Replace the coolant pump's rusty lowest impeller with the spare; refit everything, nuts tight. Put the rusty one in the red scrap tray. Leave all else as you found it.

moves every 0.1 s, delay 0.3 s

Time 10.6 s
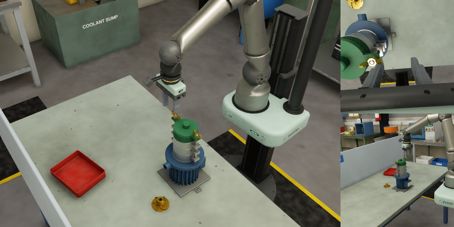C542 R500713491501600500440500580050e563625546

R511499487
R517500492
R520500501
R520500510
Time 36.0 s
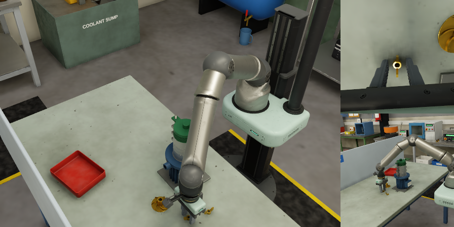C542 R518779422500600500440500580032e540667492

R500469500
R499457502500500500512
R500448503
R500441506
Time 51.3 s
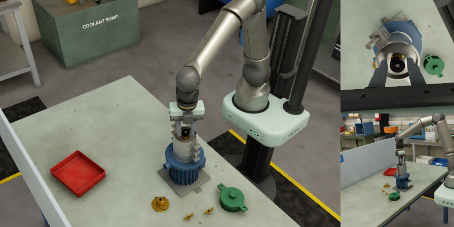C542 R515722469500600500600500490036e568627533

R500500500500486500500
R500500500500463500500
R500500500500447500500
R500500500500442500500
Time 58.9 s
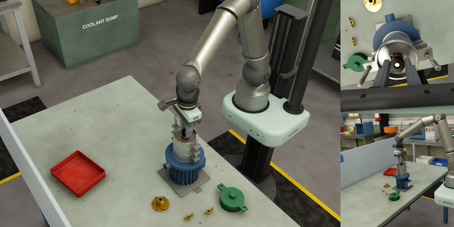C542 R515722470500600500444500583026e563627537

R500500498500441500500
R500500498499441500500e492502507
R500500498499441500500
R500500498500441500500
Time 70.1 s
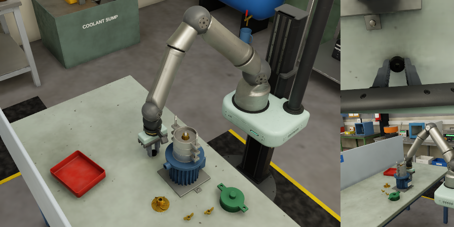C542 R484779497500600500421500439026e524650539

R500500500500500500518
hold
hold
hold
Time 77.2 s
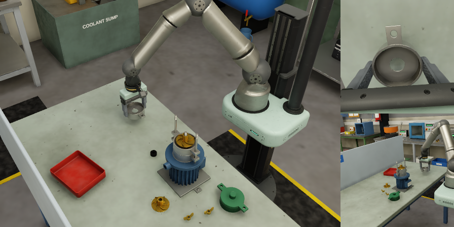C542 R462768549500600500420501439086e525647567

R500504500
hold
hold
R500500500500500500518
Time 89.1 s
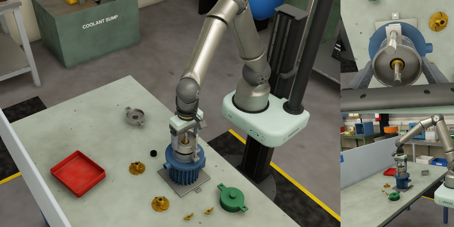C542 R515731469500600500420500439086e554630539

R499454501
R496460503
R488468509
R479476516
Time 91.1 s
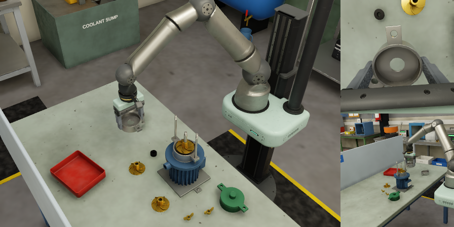C542 R461750509500600500420500439086e529644552

R499531500
R500524500
R500516500
R500510500
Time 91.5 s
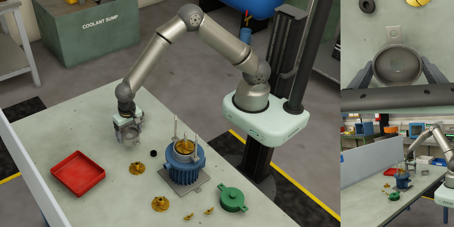C542 R459771510500600500420500439086e518655550

R500504500
hold
hold
R500500500500500500518
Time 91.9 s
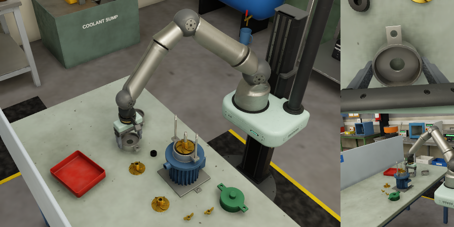C542 R459776510500600500420500439086e515658549

hold
hold
hold
R501496500
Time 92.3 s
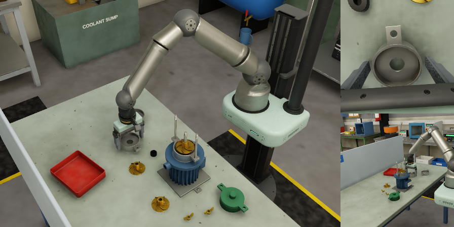C542 R459776510500600500420500439104e515658549

R501489500
R501480499
R501471499
R503460497500500500460
R506451495500500500460
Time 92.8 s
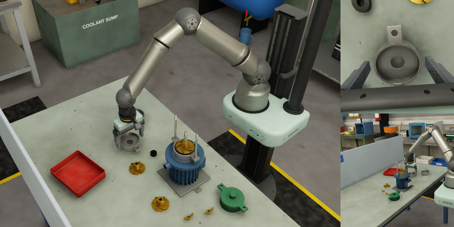C542 R459772510500600500420500439104e517655549

R510445493500500500461
R515442490
R519442486
R523444483
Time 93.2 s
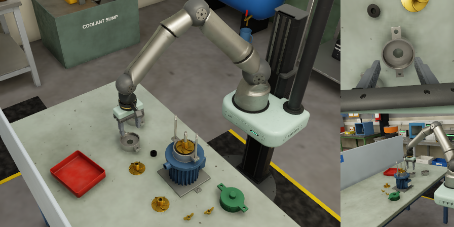C542 R461754509500600500420500439064e524648551

R527447480
R531451476
R535456473
R540461471
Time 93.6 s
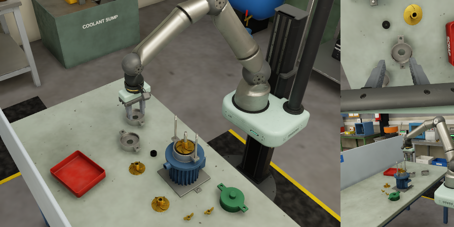C542 R472726501499600500421500439044e541635550

R543468469
R544476467
R543486468
R542496470
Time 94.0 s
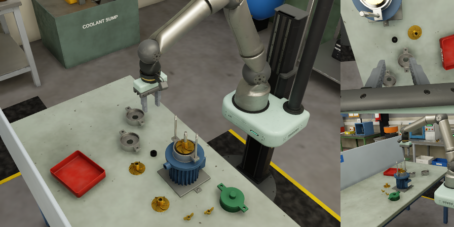C542 R487710490499600500420499439044e552630548

R537506473
R531516476
R523525482e494502495
R515534489
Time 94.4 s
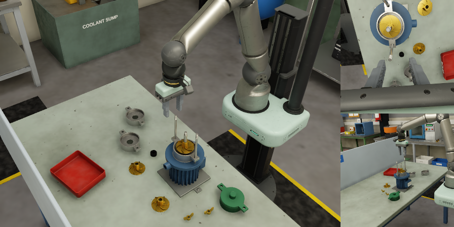C542 R506706477499600500420500439044e562626545

R508538495
R504539497
R501534499
R499528501
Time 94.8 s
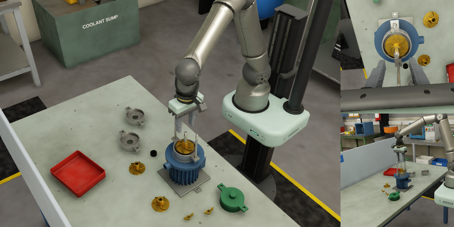C542 R515718470500600500420500439044e560627542

R499520500
R500514500
R500508500
hold
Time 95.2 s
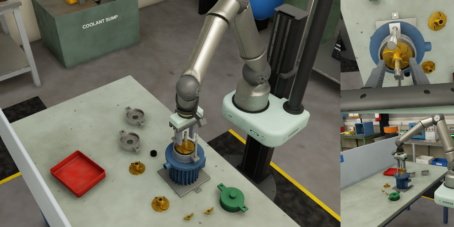C542 R515733470500600500420500439044e554630539

hold
hold
R500500501500500500460
R500500500500500500460
R500500500500500500468
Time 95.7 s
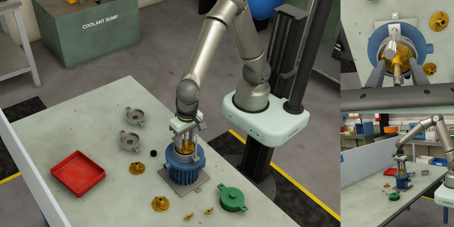C542 R515735470500600500420500439044e553630538

hold
R500496500
R500489500
R500480500
R500471500
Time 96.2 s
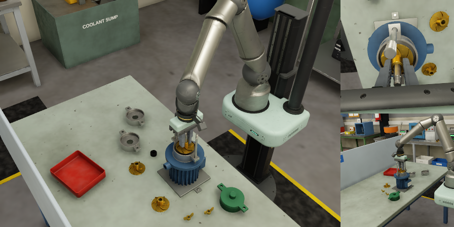C542 R515735470500600500421500439020e553630538

R500464500
R500461500
R500464500
R499469500
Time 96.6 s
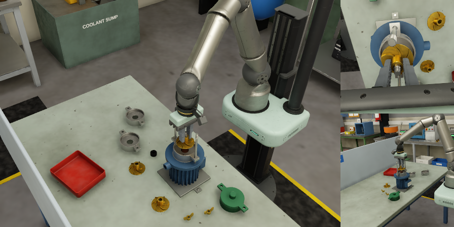C542 R515727470500600500420500439020e556629540

R494477497
R486485494
R477496491
R469506489
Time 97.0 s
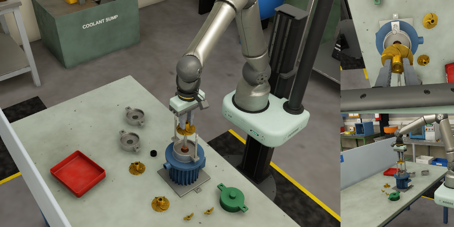C542 R515711470500600500421500439020e562626542

R462516486
R457526484
R456535483
R458541484
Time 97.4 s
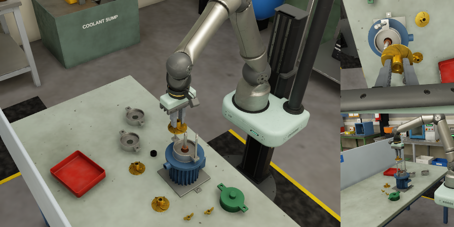C542 R503710465500600500420500439020e550632537

R461545485
R465549487
R470552489e469536485
R474553490
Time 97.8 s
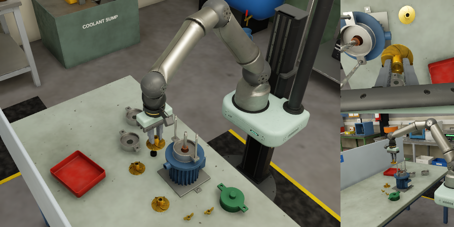C542 R485726458500600500420501439020e533645528

R480552492
R486550494
R491544497
R494538498
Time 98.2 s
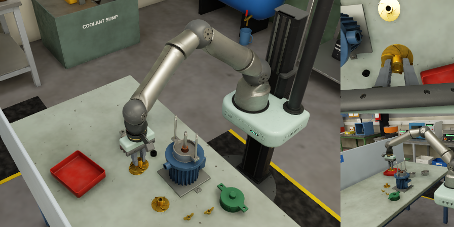C542 R472748453500600500420500439020e521661521

R498531499
R499526499
R500519500
R500513500
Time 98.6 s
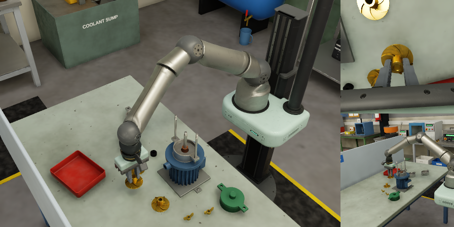C542 R468766452500600500420500439020e517669518

R500506500
R500502500
hold
hold
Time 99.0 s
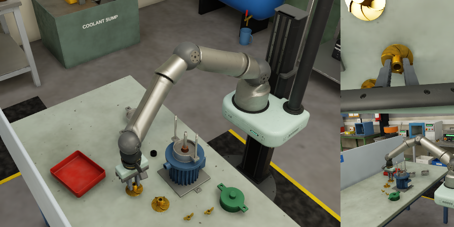C542 R468775452500600500420500439020e515674516

R500500500500500500518
hold
hold
hold
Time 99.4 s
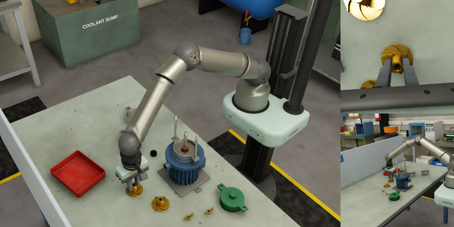C542 R468775452500600500420500439022e515674516

R500496500
R500490500
R501481500500500500540
R501472501500500500540
R503462502500500500540
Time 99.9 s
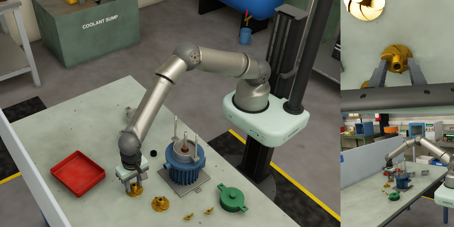C542 R468774452500600500420500439038e516673517

R506453503500500500527
R511446503
R516443505
R521443508
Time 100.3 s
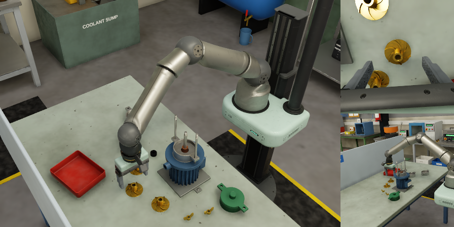C542 R469760453500600500420500439105e520664520

R525445510
R531448511
R536452514
R540459515
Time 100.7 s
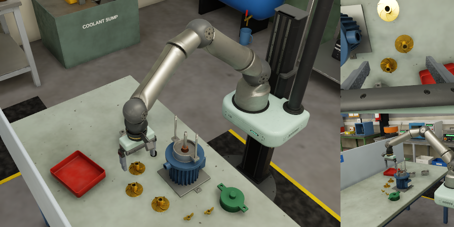C542 R475738455499600500421499439106e527653525

R543468516
R544478516e534476520
R542490516
R535503514
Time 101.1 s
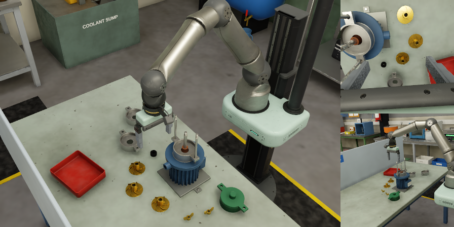C542 R493716461499600500420499439106e546635535

R529515510
R520527507
R512536504
R506540502
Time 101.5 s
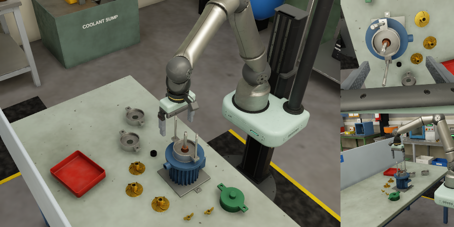C542 R510713468499600500420499439106e558628541

R502538501
R500533501
R500526500
R500519500
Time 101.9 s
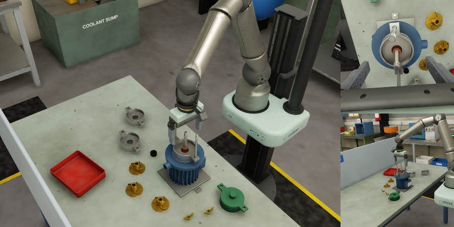C542 R515729470500600500421500439106e555630539

R500513500
R500508500
hold
hold
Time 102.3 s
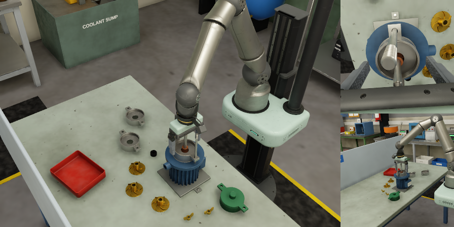C542 R515739470500600500420500439106e551632537

hold
R500500500500500500460
R500500500500500500460
R500500500500500500460
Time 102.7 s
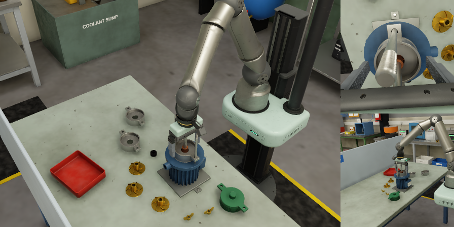C542 R515741470500600500421500439106e550632537

R500500500500500500490
R500496500500500500490
R500489500500500500490
R500479500
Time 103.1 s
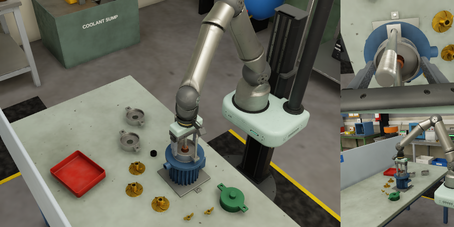C542 R515741470500600500420500439086e550632537

R500470500
R499460500
R500451500
R501448500
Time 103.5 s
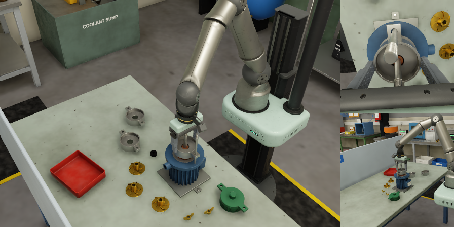C542 R515733470500600500420500439086e554630539

R500449500
R499453501
R498458504
R496466511
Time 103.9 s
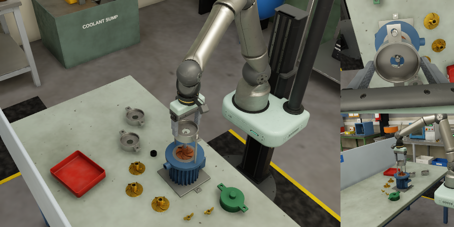C542 R515711470500600500421500439086e562626542

R492474520
R487484531
R483494540
R482506545
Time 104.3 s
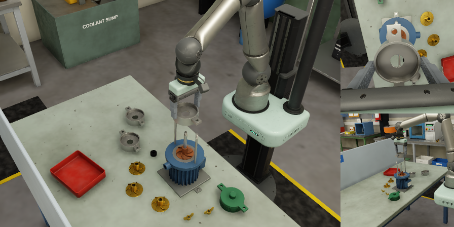C542 R513696475500600500421500439086e568624545

R481518547
R482528546
R483536543
R485543538
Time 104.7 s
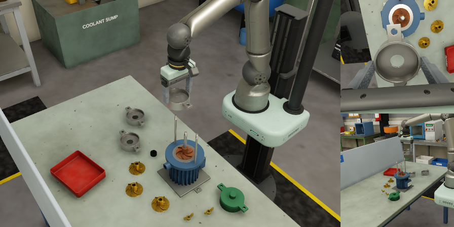C542 R506697491500600500421500439086e573623549

R487549533
R490553527
R492555521e469507507
R493556517e464510507
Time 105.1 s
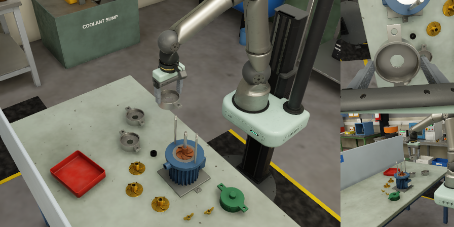C542 R498718510500600500421500439086e571623552

R495557513e463513503
R498555507
R499550504
R499543502
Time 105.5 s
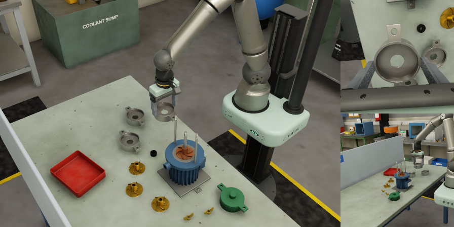C542 R495740518500600500420500439086e560626554

R499537500
R500531500
R501524500
R501518500
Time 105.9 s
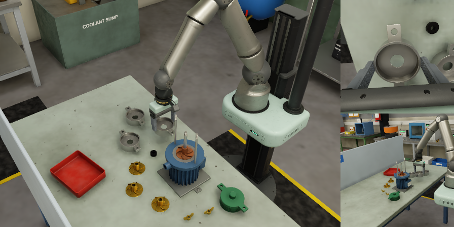C542 R495762520500600500421500439086e545633553

R500512500
R500506500
hold
hold
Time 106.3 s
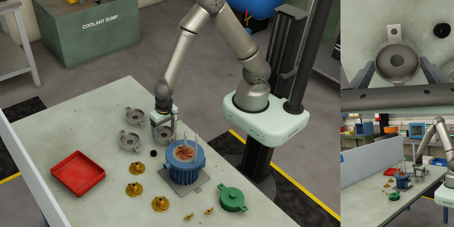C542 R495773520500600500420500439086e535639550

R500500500500500500518
hold
hold
hold
R500496500
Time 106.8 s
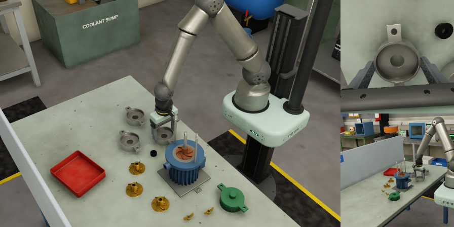C542 R495773520500600500420500439104e535639550

R500490500
R500480500
R500471500
R500461499
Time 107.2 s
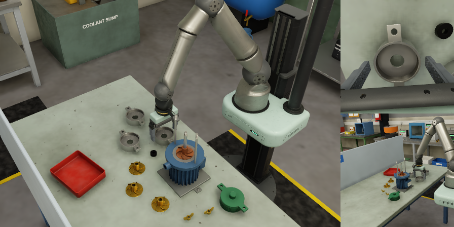C542 R495772520500600500420500439104e536638551

R501452498
R503445494
R504442489
R507442483500500499460
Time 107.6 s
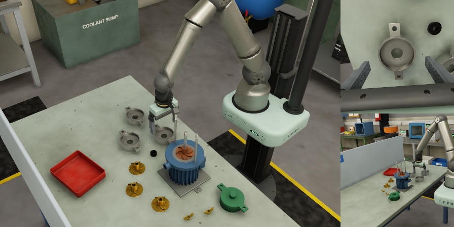C542 R495760520499600500420500439104e544633553

R509443478500500499460
R511446472500500500460
R513449466
R515455461
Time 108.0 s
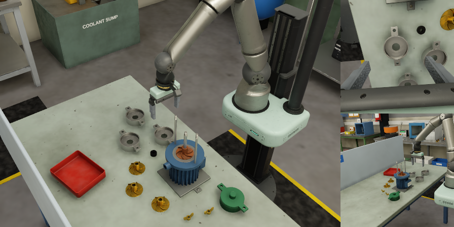C542 R497732514500600500420500439104e565624553

R517462457
R517471455500500499464
R517482455
R516495459
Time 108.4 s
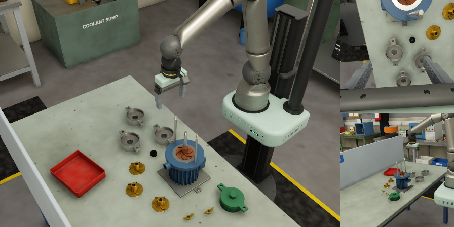C542 R502713501499600500420500439080e572623551

R515507462
R512519469
R510530475
R507539483
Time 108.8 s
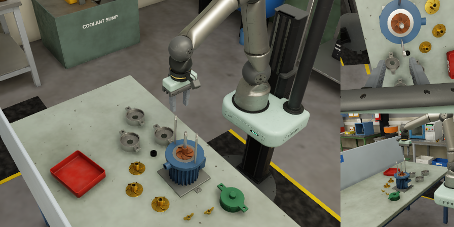C542 R510704482500600500420500439044e569624547

R503545491
R501544496
R501539499e482508494
R500533500e484508496
